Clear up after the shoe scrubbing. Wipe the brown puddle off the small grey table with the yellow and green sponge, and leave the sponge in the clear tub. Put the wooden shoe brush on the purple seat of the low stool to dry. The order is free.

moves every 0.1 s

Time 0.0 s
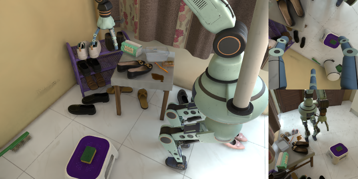C543 R462625486499600500467500405142t500418647i571541647m429541647e533527451

hold
R500502500
R500508500e499507500
R500515500e499515500
R500521500e499520500
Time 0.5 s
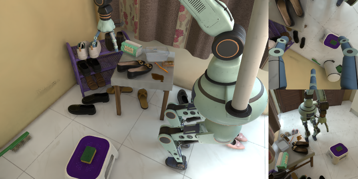C543 R462629486500600500467500405142t500418647i571541647m429541647e533530451

R500524500e498522501
R499528500e497523501
R499525500e497522501
R500520500e499519500
R500520500e499520500
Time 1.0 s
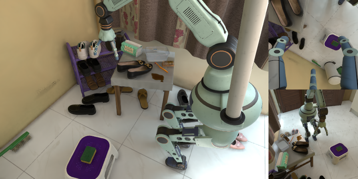C543 R462643486499600500467500405142t500418647i571541647m429541647e532542451

R500521500e498520500
R500520500e498519500
R500519500e499518500
R500519500e499518500
R500519500e499517500
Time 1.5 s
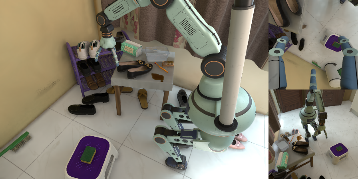C543 R462654486499600500467500405142t500418647i571541647m429541647e531552451

R501518500e499516500
R501512500e500512500
R501506500e501506500
hold
hold
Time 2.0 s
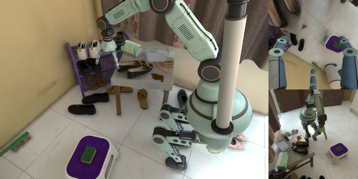C543 R462659486499600500467500405142t500418647i571541647m429541647e531557451

R497506494500504500500t500502500i498499500m502499500
R494512486500509500500t500512500i490494500m510494500
R491520477500515500500i490494500m510494500
R488526470500521500500t500510499i491495499m509495499
R486532463500526500500t500507499i491495499m509495499
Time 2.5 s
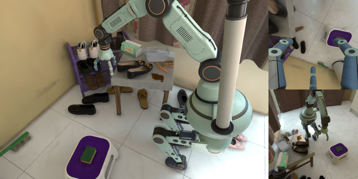C543 R458669474500600500443500418121t500431646i559534647m441534647e527560448

R484536459499528500500t500506500i490495500m510495500
R483538457499529501500t500506500i490494500m510494500
R483539457499529501500t500506500i495497500m505497500
R484539456498529501500t500507500i496498500m504498500
R483539457498529502500t500501500
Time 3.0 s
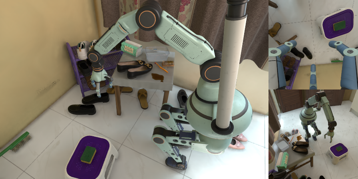C543 R449690450499600498408498460098t500441646i549528647m451528647e516571441

R483540458498528502500t500503501i489494500m511494500
R484540459497527503500t500502500i499499500m501499500
R485541459497527503500t500504500i497498500m503498500
R485542459497526504500i504502500m496502500
R485543460496525505500
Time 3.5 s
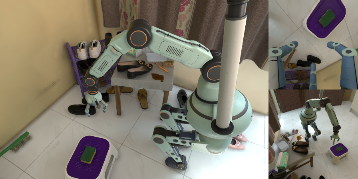C543 R441711430493600496400493505090t500444647i544526647m456526647e506587431

R485544460495524505500t500501500
R485543462495523506500i502501500
R485545461496523507500
R485545462496522507500
R486545463495521507500
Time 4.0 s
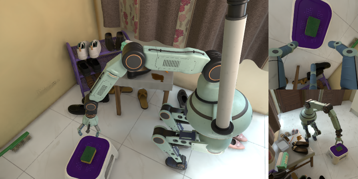C543 R432735408481598494413486548093t500445647i547527647m453527647e500608420

R487548466496520507500
R489549471497517506500
R492550478497513505500
R494544486498508504500
R497535494
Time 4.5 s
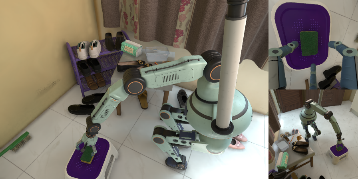C543 R427763393471596495432483572094t500445647i547527647m453527647e501636410

R498524499500501502500
R499512501
hold
hold
hold
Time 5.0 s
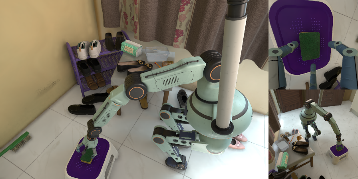C543 R427767393469595495433482572094t500445647i547527647m453527647e503644409

hold
R499506501500500499500
R499513502500500498500
R499518502500500498500
R499520502501499498500
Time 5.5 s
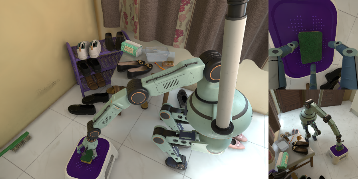C543 R426773393472596495432484572094t500445647i547527647m453527647e505652409

R500518502
R502514501500500499500
R504508500500500499500t500506500i493496500m507496500
R506502500501500497500t500503500i497498500m502499500
R510498500501500495500t500507499i491495499m509495499
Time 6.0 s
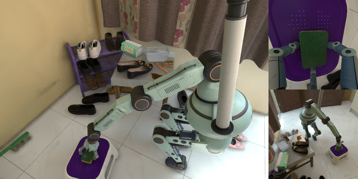C543 R428778394475597496431486571086t500449647i544525647m457525647e510664409

R515497501501500493500t500499500i501500500m499501500
R518496501501500491500t500499500i502501500m498501500
R520496501502500490500
R518496501502500491500
R515497501501500493500
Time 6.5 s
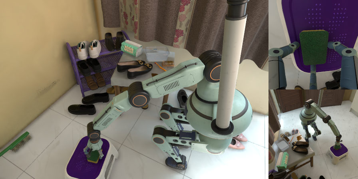C543 R439777394492600499430495571087t500449647i545526647m456526647e507656409

R508498500500500496500
hold
hold
R498504500500498500500t500506500i495497500m505497500
R496507501500496501500t500512500i490494500m510494500
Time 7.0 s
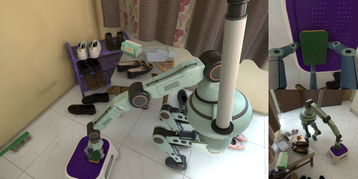C543 R439777394494600499428497569082t500452647i543525647m458524647e507657409

R497505501500497501500t500512500i490494500m510494500
R499502500t500512500i490494500m510494500
Rt500503499i496498499m504498499
Rt500509498i488493497m512493497
Rt500516496i480488494m520489494
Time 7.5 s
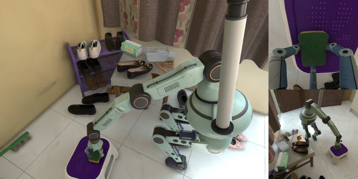C543 R439778395493600498427496568063t500460646i534520646m466519646e508660409

Rt500518495i478487493m522488493
Rt500516496i481489494m519489494
Rt500515496i483490494m517491494
Rt500513497i485492495m514492495
R500499500t500510498i488493497m511494497
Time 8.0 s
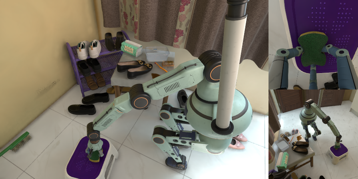C543 R439778394493600498427496568042t500470645i526514644m476514644e509660409

R500494500t500506499i492496498m507496499
R500488500t500504500i494497500m504498500
R499480500t500503500i496498500m503498500
R500475500i496498499m503498499
R500478500t500504499i496498499m503498499
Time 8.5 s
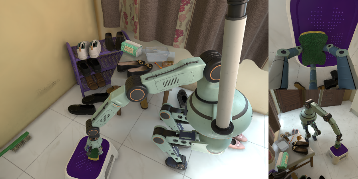C543 R439769395493600498427496568051t500467647i529517647m471516647e504647409

R500483500t500504499i496498499m503498499
R500492500t500503499i496497499
R500497500i496497499m504498499
Rm504498499
Rt500504499
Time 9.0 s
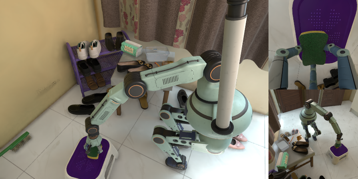C543 R439766395493600499427496568056t500465647i532519648m469518647e502641409

R501500501t500505499m505497499
R504495506t500506499i493496498m507496499
R508489514t500507499i492495498m508495498
R514480524500499500500
R520473533m507496498
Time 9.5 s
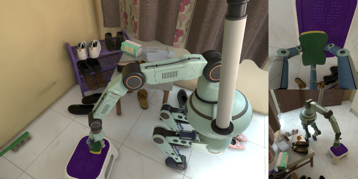C543 R442761401493600499426496567056t500466647i532519647m469518647e500631413

R524467540t500505499i494496499m506496499
R526464544t500504499m505497499
R528463546i495497499
R528463546t500504499m505497499
R527464546t500504499
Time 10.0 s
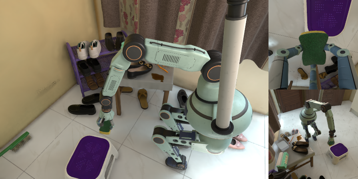C543 R458740427492600498426495567057t500465647i532519648m469518648e501603428

R527464546
R529465545m505497499
R531465545
R532467544t500504499i495497499
R533469545
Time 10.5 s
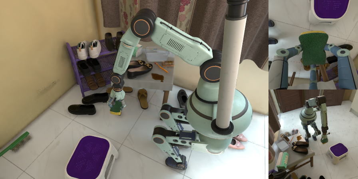C543 R473723449492600498426495567058t500464647i533519648m468519648e511581444

R536470544
R538472543t500505499
R541474542i493496498m506496498
R544476541t500506499
R546479539
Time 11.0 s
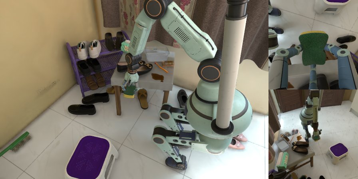C543 R497706475492600498426495567057t500464647i532519648m468518647e527565456

R548483537i493495498
R553487535
R555490532
R556494529i494496499
R558498526t500505499
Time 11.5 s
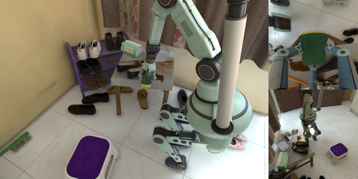C543 R526700493492600498426495567057t500465648i532519647m468518647e541557466

R559499525
R558499525i494496499m505497499
R559501526500500498500
R557505524
R549515519
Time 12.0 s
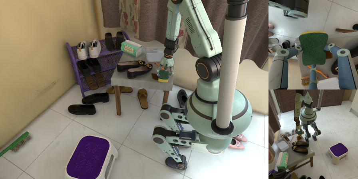C543 R558701507493600499426496567058t500465648i533519648m468518647e556556478

R537525514i494496499
R521526508
R510522503t500504499
R504517501
R501514500500500500500
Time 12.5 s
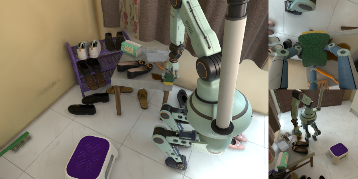C543 R566712510493600499426496567058t500465647i534520648m469519647e560566490

R500510500t500505499i493496498m505496499
Rt500506499i491495498m507495499
Rt500508498i488493497m509494498
Rt500510498i486492497m511492497
hold
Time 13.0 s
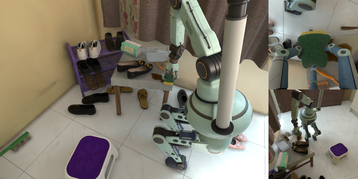C543 R566713510493600499426496567053t500467646i531519647m471518646e560567491

R499501500m510493498
R497497501t500506499i490493498m508494499
R490499502t500505499i492495498m506496499
R482501503t500504499i494496499m504497499
R474501506t500504499i495498499m504498499
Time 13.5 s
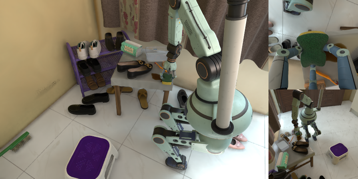C543 R561712511494600499426496567052t500466647i530517647m470516647e557566489

R468501509t500504499m504499499
R463502513t500504499i496498499
R461502517m504499499
R463501518i495498499m506499499
R466502519t500509498i491496498m509497498
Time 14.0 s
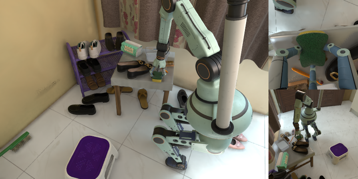C543 R544712518494600498426497567056t500464647i532517647m469516647e550569486

R473502516t500511498i489495498m511495498
R481501513501500501500i488494497m512495497
R493502512i490495498m510496498
R504502511t500507498i493497498m507498498
R511501509t500505499i494498499m504499500
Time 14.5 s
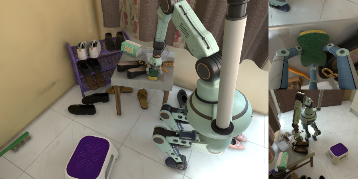C543 R539712525493600499426496567050t500467647i531516647m473516646e548572488

R515501506i495498499m502499500
R518502500t500504499i494498499
R519502494t500503499i494497499m502498499
R523501489m502497499
R527501487i494496499
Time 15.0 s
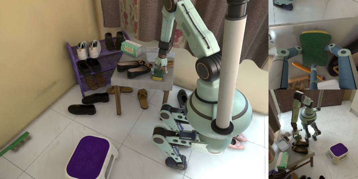C543 R549712523493600499426495567056t500466647i533520647m470519647e553570489

R525502487t500504499i493495499m504496499
R519500489t500506499i491493498m507494498
R511493493i489492498m508494498
R504484498t500506499
R500473503i491494498
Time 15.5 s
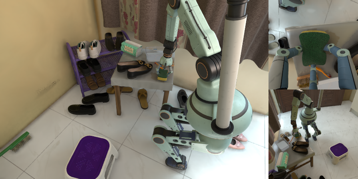C543 R556707520493600499426495567054t500466647i531519647m470517647e557565488

R499466506t500505499i493495499m506496499
R499469507t500504499i494496499m505497499
R499478506i495496499m504498499
R499488503t500504499
Rt500504499i495497498m504498499
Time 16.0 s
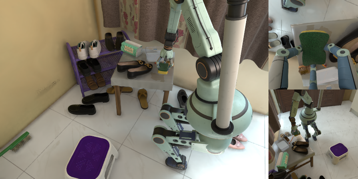C543 R556695523493600499426496567056t500466647i532519648m469518647e559557481

hold
Rt500504499
R500500502i494496499
R499497510500503499500t500505499i492495499m506497499
R498494520499507497500t500506498i491494498m507496498
